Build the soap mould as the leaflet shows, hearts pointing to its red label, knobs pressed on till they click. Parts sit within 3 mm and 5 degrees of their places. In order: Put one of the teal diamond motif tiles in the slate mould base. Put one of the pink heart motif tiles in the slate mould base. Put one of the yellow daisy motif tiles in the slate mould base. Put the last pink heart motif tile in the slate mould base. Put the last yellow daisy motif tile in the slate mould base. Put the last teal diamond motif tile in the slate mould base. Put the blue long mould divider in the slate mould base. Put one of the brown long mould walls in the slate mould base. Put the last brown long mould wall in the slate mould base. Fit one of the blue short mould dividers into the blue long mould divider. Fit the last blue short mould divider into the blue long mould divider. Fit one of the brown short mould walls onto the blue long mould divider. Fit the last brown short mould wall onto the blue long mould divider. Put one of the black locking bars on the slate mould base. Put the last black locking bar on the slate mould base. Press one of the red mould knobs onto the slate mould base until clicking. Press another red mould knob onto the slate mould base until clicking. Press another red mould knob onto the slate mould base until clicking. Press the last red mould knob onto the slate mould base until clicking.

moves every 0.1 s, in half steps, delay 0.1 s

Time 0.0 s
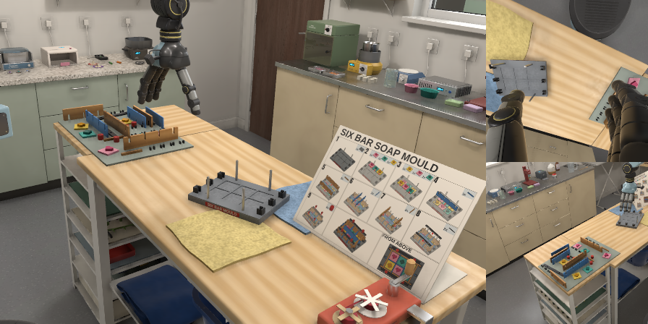C524 R453599583500600500417500556153t500408676i530590678m500590678r470590678e382457529

hold
Ri500503499r500503499
Ri500513494r500513494
Ri500520490r500520490
Ri500528482r500528482
Ri500522485r500522485
Ri500515489r500515489
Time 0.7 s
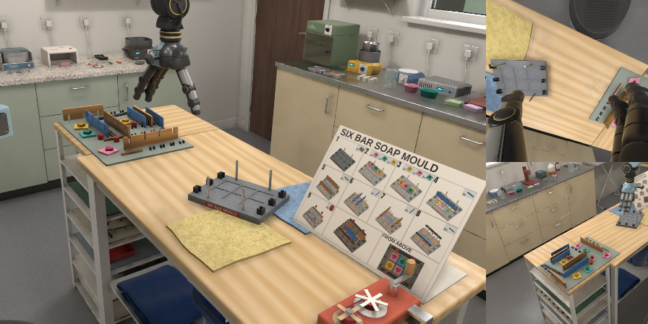C524 R453599583500600500417500556153t500407676i530613666m500590678r470613666e382457529

Ri500508494r500508494
hold
hold
R489490510t500504500m500497500
R474474528t500507500m500493500
R447470554500502500500t500510500m500490500
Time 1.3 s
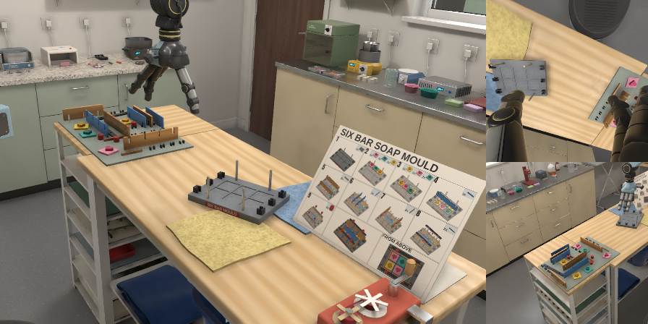C524 R451598584500600500417500556153t500409676i530625657m500588678r470625657e381457529

R423478578500506500500t500511500m500490500
R409488593500508500500t500510499m500490499
R406494601502508499500t500508499m500489499
R403498599502508499500t500507499m500489499
R405500599502508499500t500506500m500490500
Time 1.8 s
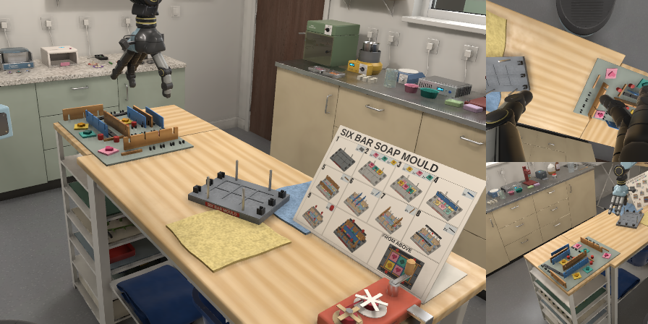C524 R430593606501600501420500561124t500424676i530625657m500571678r470625657e371452537

R403500599502510499500t500507500m500490500
R403500599502510499500t500507500m500489500
R405500599502508499500t500508500m500488500
R405500599503508501500t500509500m500488500
R405500599503510501500t500509500m500488498
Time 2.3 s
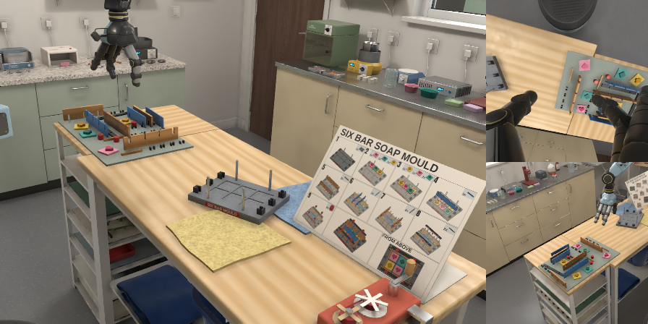C524 R404593632503600501426501567099t500433676i530625657m500555678r470625657e365452549

R405500599502510499500t500509500m500488493
R405500599502508499500t500509500m500488488
R403500599504508499500t500509500m500489485e490516556
R409508593504508499500t500509500m500490489
R416522586502508499500t500509497m500492494
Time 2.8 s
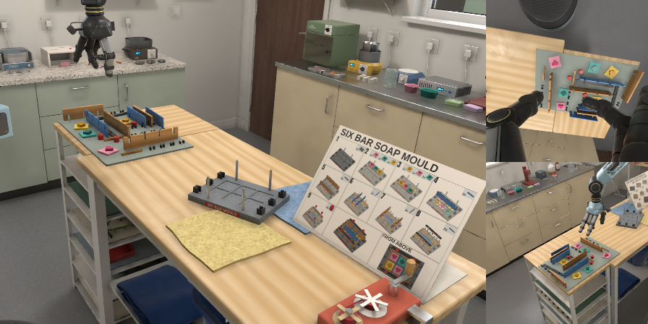C524 R379594658504600503432501574067t500445676i530625657m500535664r470625657e361455564

R425550577502508499500t500511492m500497498
R436576567502508499500t500512487m500497499
R452600551504508499500t500511484
R462618537504508499500t500510488
R472628524504508499500t500507496
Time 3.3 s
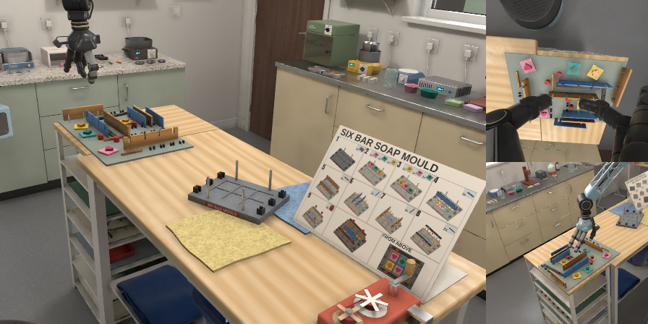C524 R362612676505600503439501579044t500463662i530625657m500530660r470625657e359465585

R483632517504508499500t500500504i500498502m500492497r500498502
R493624509504506499500t500495504i500499500m500499500r500499500
R497610503502504499500t500498499
R500582500502502499500t500502497i500501499r500501499
R501556497t500504497i500503497m500502501r500503497
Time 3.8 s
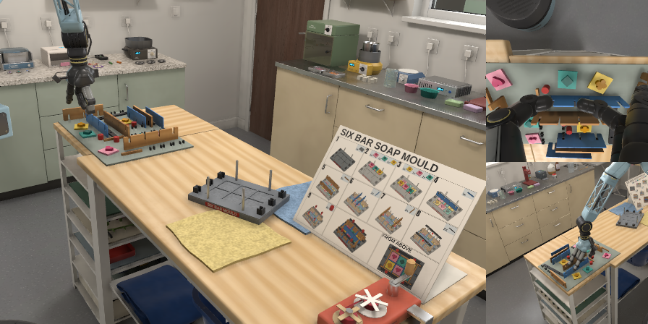C524 R358643679505600503444501583040t500464660i530620661m500527660r470620661e359482606

R503530497
R501512497502500499500t500503499
R500502500i500505496r500505496
hold
hold
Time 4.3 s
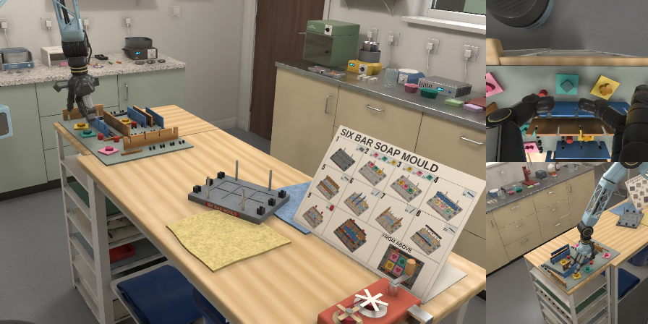C524 R358649679506600504444500583037t500468658i530622659m500528660r470622659e358486611

R500512500t500501500i500501499r500501499
R497530499
R497548499500502500500
R500554500
R500550500
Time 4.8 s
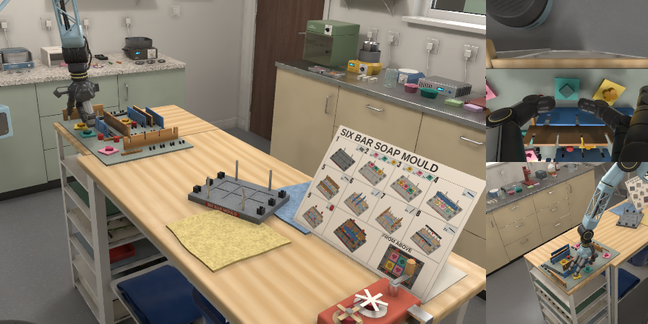C524 R358656679506600504445500583037t500469658i530625657m500528660r470625657e358490614

R500538500
R499522498
hold
hold
hold
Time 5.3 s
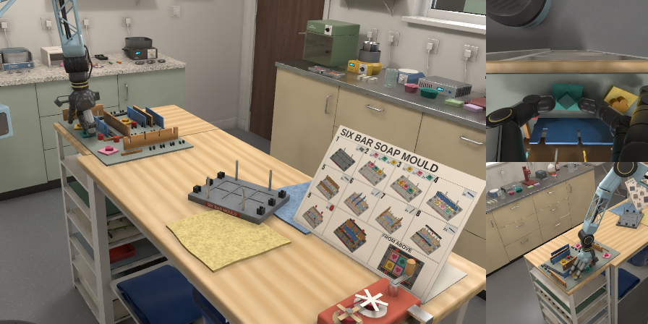C524 R358663679506600504445500583037t500469658i530625657m500528660r470625657e357495618

Rm500499500
R500500500t500504500m500496500
Rt500505500m500495500
Rt500505500m500495500
Rt500504500m500495500
Rt500500499i500499501m500497499r500499501
Rt500502497i500495504m500493496r500495504
Rt500505496i500493506m500489494r500493506
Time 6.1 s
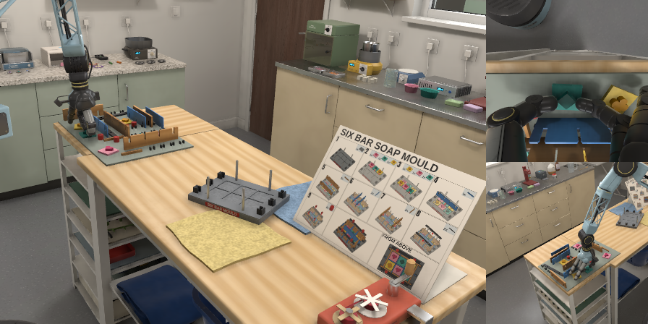C524 R358663679506600504445500583029t500472659i530625657m500524661r470625657e357495618

Rt500506497i500493506r500493506
R500494500i500492506m500491497r500492506
R500484500t500503500i500492506m500495499r500492506
R500470500t500504499i500493505m500495499r500493505
R500454500t500506499i500493504m500493498r500493504
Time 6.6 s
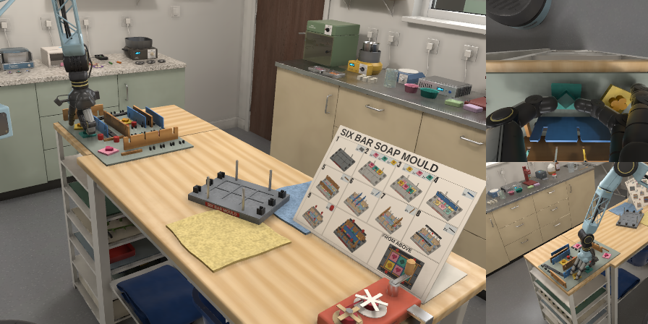C524 R358662679506600504445500583027t500472657i530614666m500522659r470614666e357494617

R500448500t500506498i500495503m500492497r500495503
R500448500t500507497i500495503m500491496r500495503
R500456500t500507497i500494504m500489495r500493504
R500464500i500493504m500488495
R500476500t500508497r500494503
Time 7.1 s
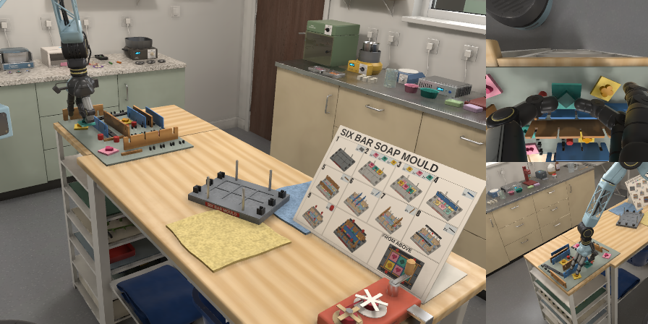C524 R358649679506600504444500583026t500473658i530606671m500522660r470605671e357486611

Ri500496502r500495503
Rt500508496i500496502m500488494r500495502
Ri500496502r500495502
hold
R504482499
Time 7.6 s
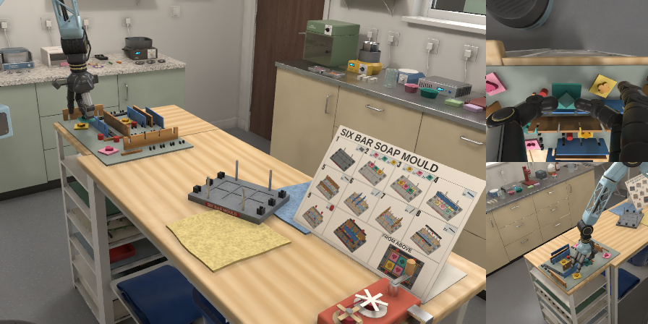C524 R358646679506600504445500583026t500473658i530598675m500522660r470596675e357484609

R511456494i500498501
R529436479500504500500
R554432460500510500500e526454436
R580446443500516500500
R597466430500520500500
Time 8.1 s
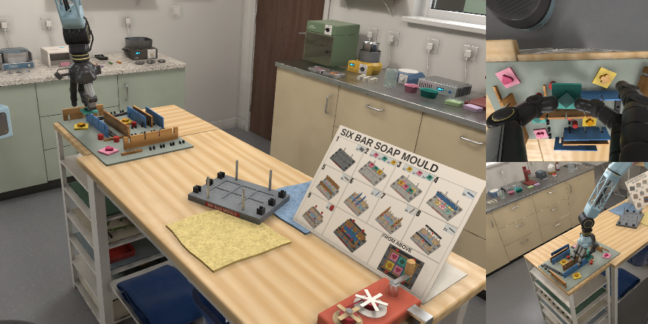C524 R364635675506600504447500585026t500473658i530596676m500522660r470595676e360477600

R603484424499524503500
R607494423499526503500
R608498422500526500500
R607500423499526498500
R605498423499526498500
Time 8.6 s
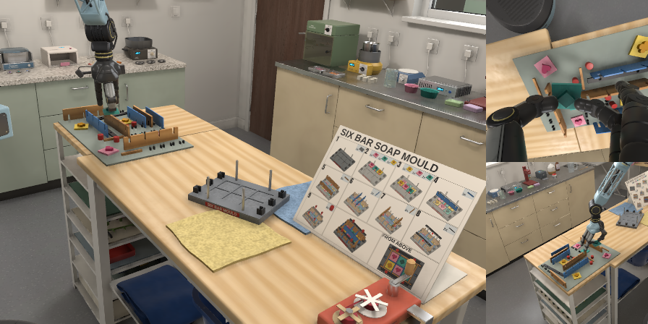C524 R391630656506600503466499594026t500473658i530596676m500522660r470595676e370470585

R607500423500526500500
R608500420500524500500
R606500421498524501500
R605500423497526499500
R607500425499526498500
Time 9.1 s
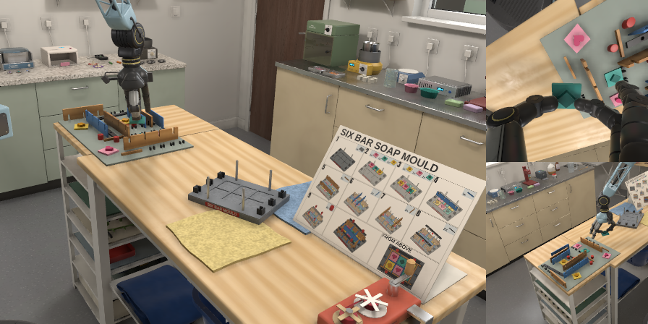C524 R419630636507600502489499599026t500473658i530596676m500522660r470595676e381470574

R607500423500526500500
R606500421500526500500
R607500423501526497500
R605500423501524497500
R607500423500524500500
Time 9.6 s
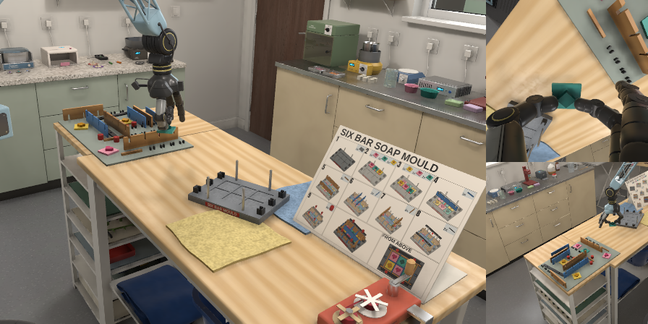C524 R447630616507600500513499599026t500473658i530596676m500522660r470595676e392472564

R608500420500526500500e548522456
R607500423499526498500
R605500423499526498500
R605500423499524498500
R607500423499524498500
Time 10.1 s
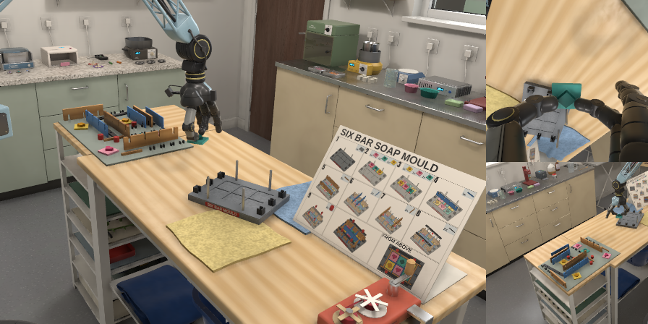C524 R475630595507600499536499593026t500473658i530596676m500522660r470595676e404478553

R607502423501524497500
R603504424502522499500
R592510430500518500500
R581516440499510498500
R558522459499504498500
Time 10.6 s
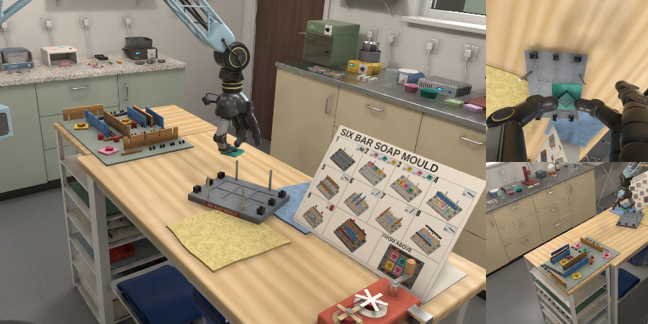C524 R503631576506600498554499584026t500473658i530596676m500522660r470595676e416489545

R532522476499502498500
R513518489
hold
hold
hold
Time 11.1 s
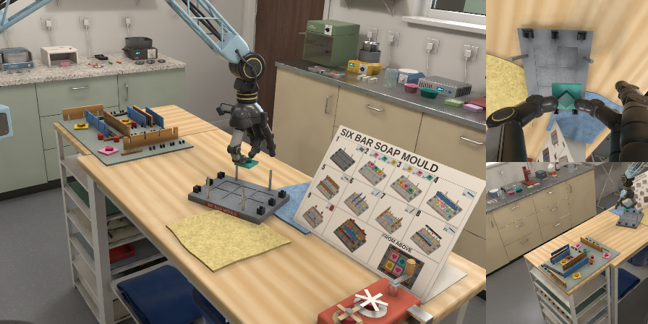C524 R511636569507600497556499583026t500473658i530596676m500522660r470595676e422495542

hold
R499522503
R498546501502500499500
R498564501
R500566500
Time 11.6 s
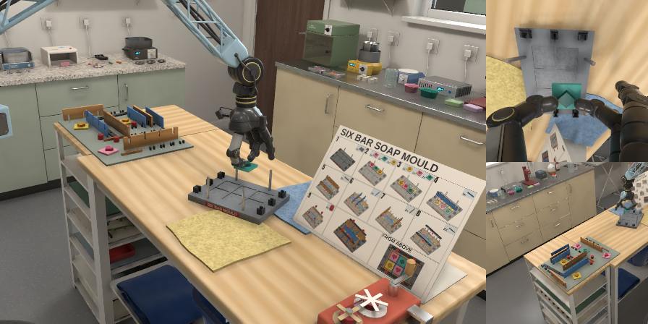C524 R511641570507600497556498583026t500473658i530596676m500522660r470595676e423498543

R500566500
R502560499
R499544498
R499528498
R500516500
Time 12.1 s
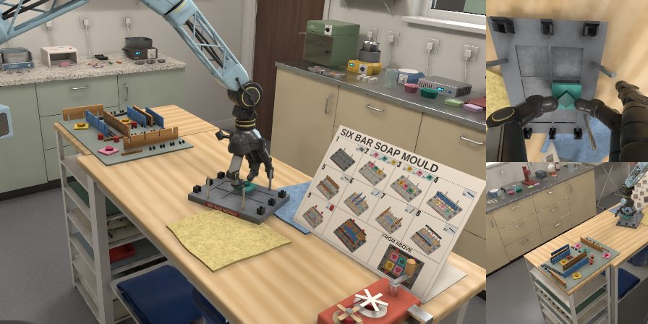C524 R512656570507600498556498583026t500473658i530596676m500522660r470595676e429507544

R500512500
R500508500
hold
hold
Rt500504498m500493497
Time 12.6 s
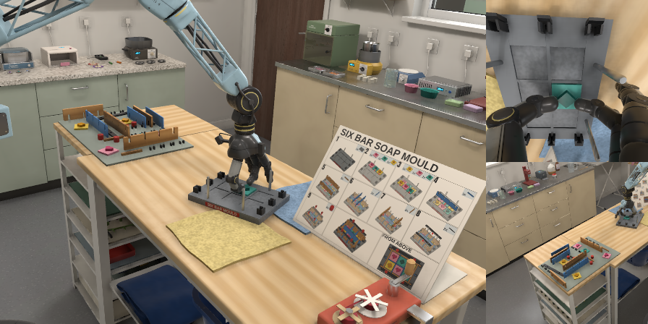C524 R512659570507600498556498583026t500473658i530596676m500522660r470595676e429509545

Rt500501500m500499500
Rt500499500m500501500
hold
Rt500498500m500502500
Rt500498500m500502500
Rt500497500m500503500
hold
R500486500t500499500
R500460500t500501500i500512493r500512494
R500424500i500517490r500520489
R500394500i500521487r500520488
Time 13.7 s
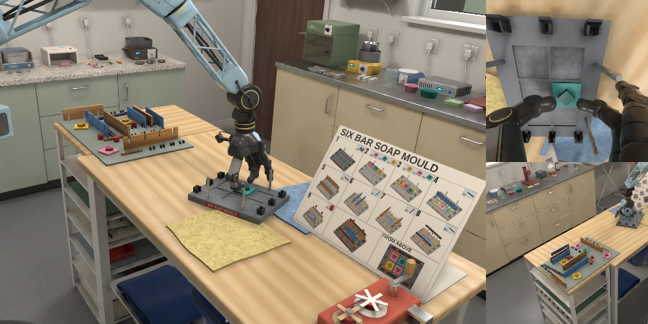C524 R512656570507600498556498583033t500470658i530597675m500526660r470597675e428507544

R486396507i500516489r500516489
R462424524500498500500i500513490r500512491
R430458543500492500500r500508493
R403478561500486500500i500505496r500505496e452444515
R386488569503480501500e451446517
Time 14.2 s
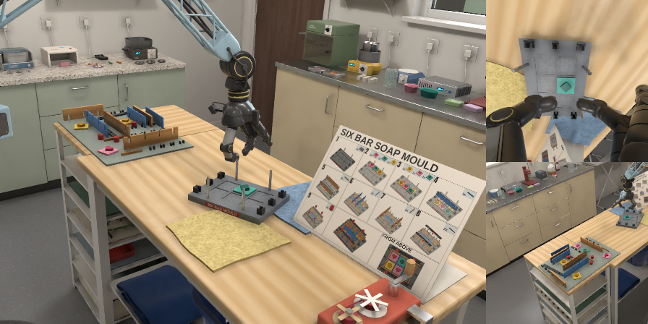C524 R504635574509600498554497584032t500471658i530622659m500526660r470622659e417490544

R382494569503478501500i500501499e450450522
R382498569503476501500
R383500570503476501500
R383500570504476501500
R383500570504476501500
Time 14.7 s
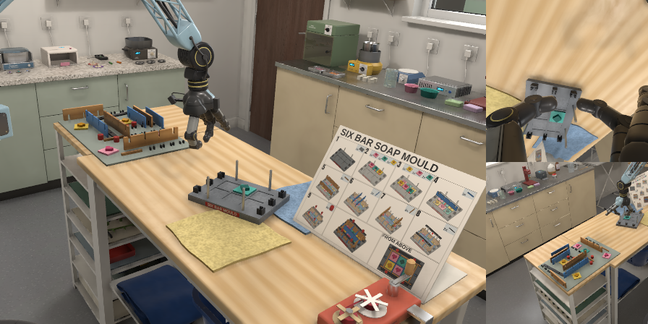C524 R473634592509600502536495593032t500471658i530624657m500526660r470625657e404477550

R382498569504476501500
R382500569503476501500
R385500570503478501500
R385500570504478501500
R385498570504476501500
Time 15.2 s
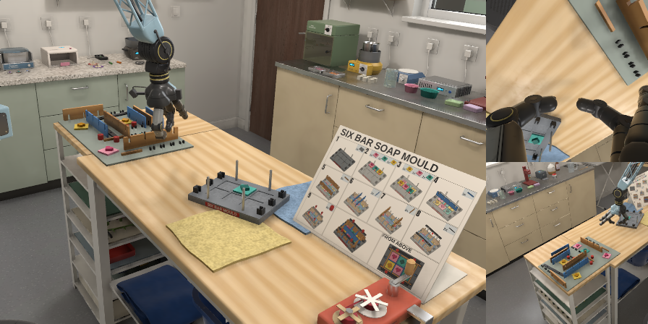C524 R442634610509599507515492599032t500471658i530624657m500526660r470625657e392470559

R382498569503476501500
R383500570503476501500
R383504570504476501500
R386510567505476502500
R388522567503478503500
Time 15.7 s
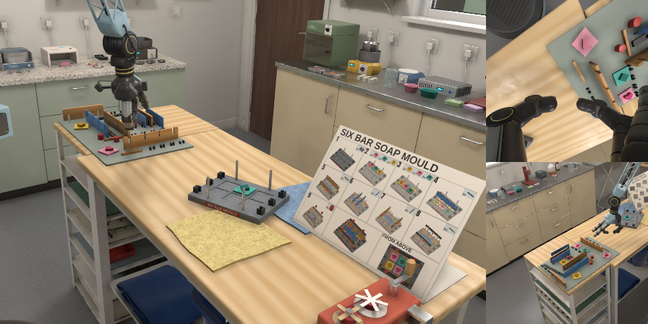C524 R411634628507599512493488599032t500471658i530624657m500526660r470625657e379466569

R403538557503482501500
R428556542503488501500
R455558524503492501500
R482548510
R495528504
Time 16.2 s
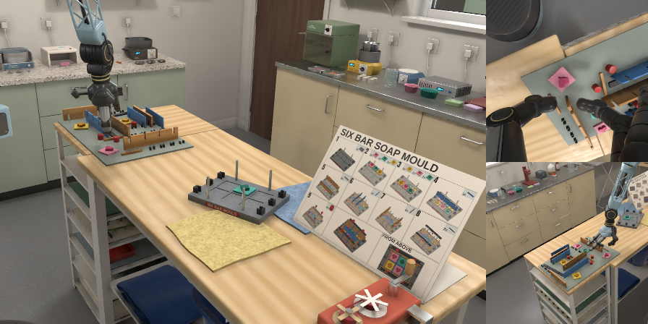C524 R389645641504599515479486597032t500471658i530624657m500526660r470625657e372472586

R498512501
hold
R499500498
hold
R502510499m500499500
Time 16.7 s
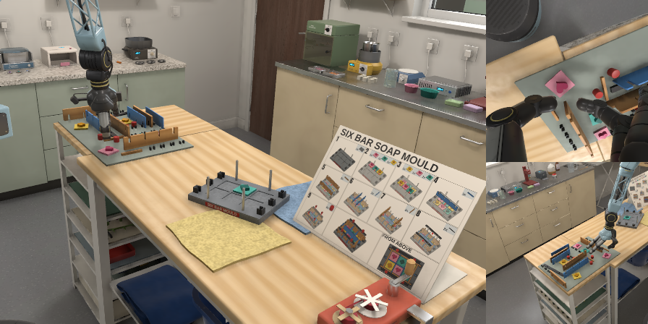C524 R388648642504599515479486597032t500471658i530624657m500526660r470625657e373474589

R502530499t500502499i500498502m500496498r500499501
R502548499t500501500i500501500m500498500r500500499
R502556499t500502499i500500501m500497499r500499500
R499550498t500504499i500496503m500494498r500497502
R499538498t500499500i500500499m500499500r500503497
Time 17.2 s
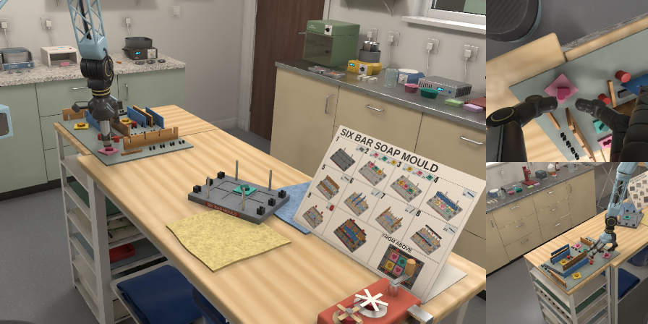C524 R388657642504599515479486597028t500472657i530624657m500524660r470622660e375480595

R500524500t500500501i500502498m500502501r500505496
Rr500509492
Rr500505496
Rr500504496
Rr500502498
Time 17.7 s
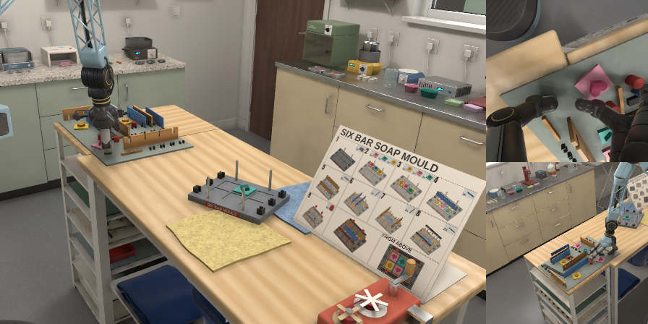C524 R388663642504599515479486597028t500473658i530625657m500524660r470623658e375485600

R500488500r500501499
R500468500
R499450498
R499442498
R503448501
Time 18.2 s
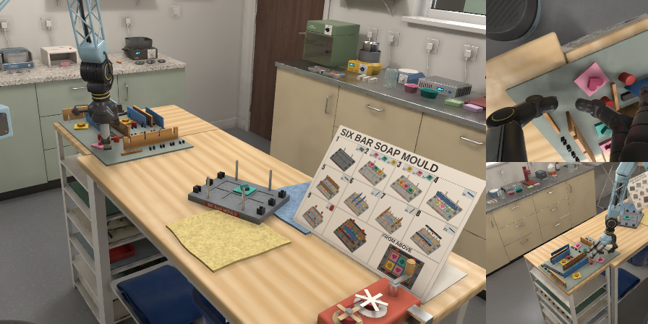C524 R388657641504599516479486597028t500473658i530625657m500524660r470625657e374480595

R503462501
R500480500
R500492500
hold
hold
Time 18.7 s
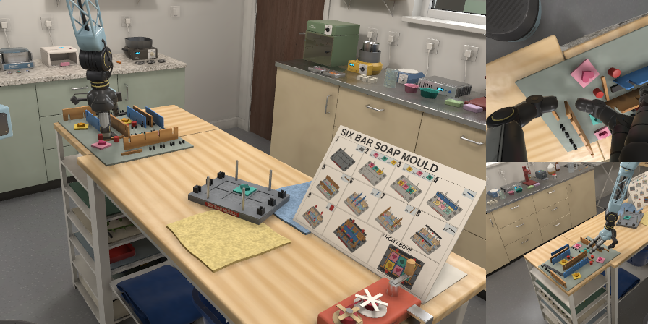C524 R388648641504599516479486597028t500473658i530625657m500524660r470625657e373474589

hold
R487490517498500507500
R475482536495498517500
R465486552493498523500
R460498556495498527500
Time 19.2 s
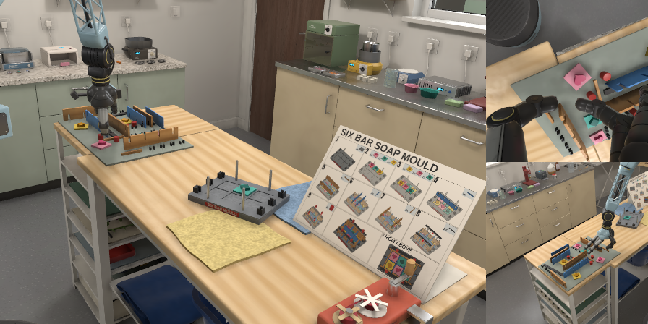C524 R385646646497599513479487597028t500473658i530625657m500524660r470625657e377475586

R466510548497498522500
R480514528498498513500
R489510512500500506500
hold
hold
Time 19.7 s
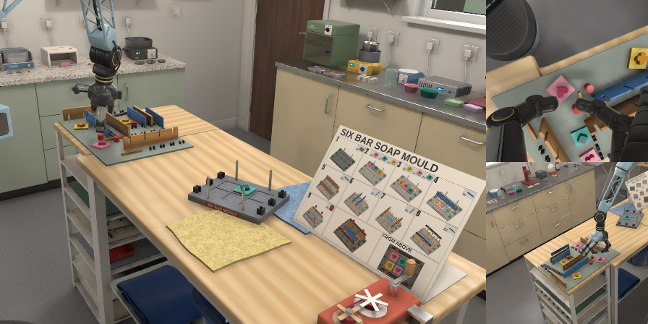C524 R378648655484598510479487597028t500473658i530625657m500524660r470625657e388483586

R502500499
hold
hold
R499520498
R499542498
R500556500
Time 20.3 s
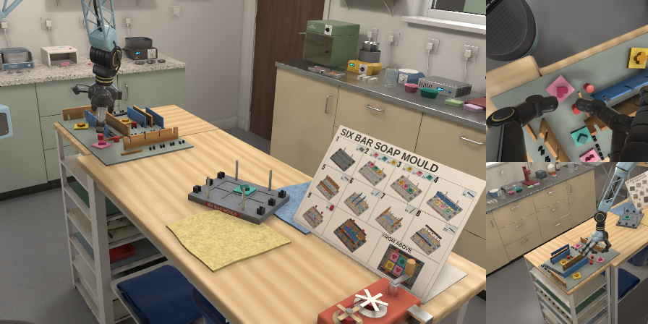C524 R378649654484598511480486597028t500473658i530625657m500524660r470625657e389484587

R498556501500498500500
R497546499
R499534498
R500516500
R500506500
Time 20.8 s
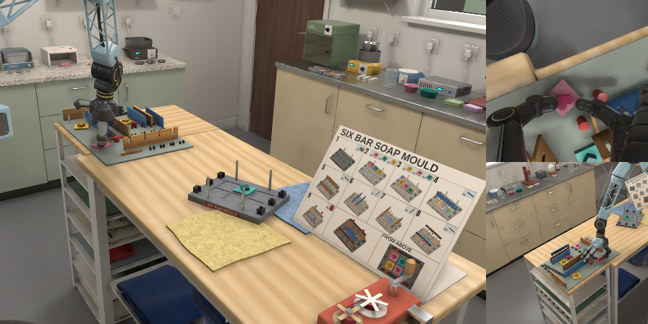C524 R378662655483598510479486597028t500473658i530625657m500524660r470625657e392493594

hold
hold
Rt500501500m500498500
Rt500505500m500495500
hold
Rt500499500m500495500
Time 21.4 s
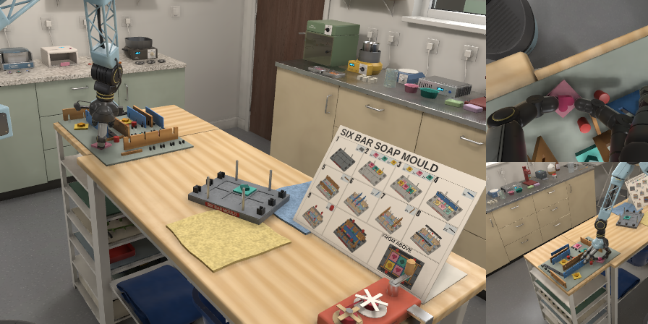C524 R378663654484598510479486597024t500475658i530625657m500522660r470625657e392493594

Rt500500499i500499501m500498499
Rt500502499i500496504m500495498r500496503
R500498500t500503499i500494505r500494505
R499490498t500504499i500493506r500493506
R499478498i500494505m500495498r500493505
R500462500t500504499i500494505r500493505
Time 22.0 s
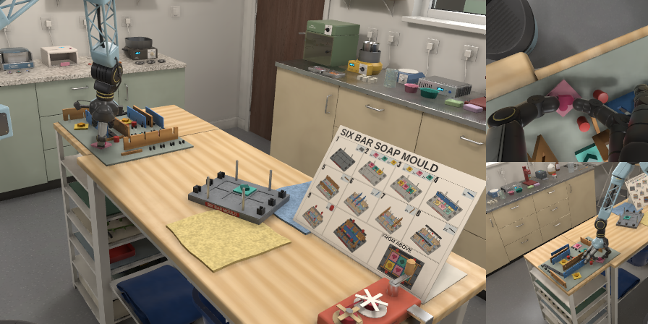C524 R378662654484598510479486597021t500476658i530619662m500520660r470619662e392493594

R500452500i500495504m500494497r500494504
R500448500t500505498m500493497r500494504
R500450500i500497502m500492497r500494504
R501458502t500506497i500497502m500491496r500493504
R500468500t500507497i500496502r500494504
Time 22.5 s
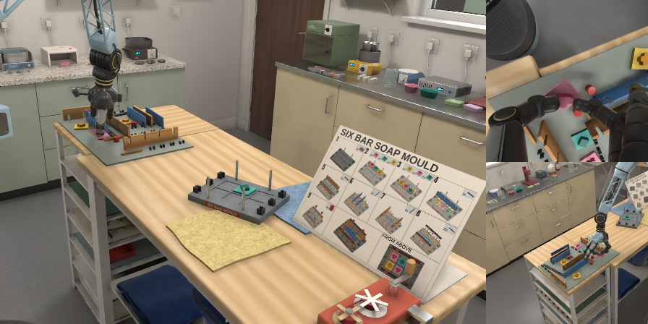C524 R378649654484598511479486597020t500476658i530612667m500519660r470609668e389484587

R502482499i500495503m500490495r500494504
Rt500508497i500494504m500489495r500494504
Rt500508496i500492505m500488494r500494503
hold
R500494500r500496502
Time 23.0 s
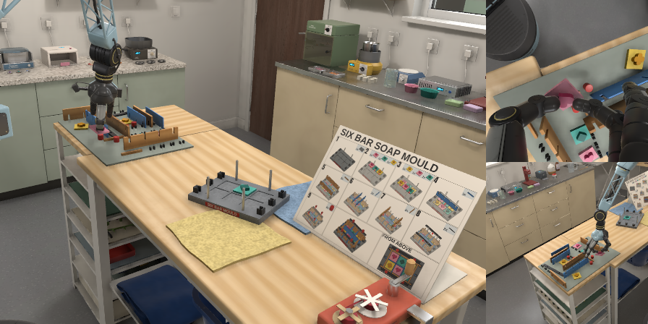C524 R378646654484598510479486597020t500476658i530604672m500519660r470600674e388482585

R504472499i500497502r500496502
R513450494
R536438477499500498500
R564442459499500496500
R587456444498500494500i500501499r500499500
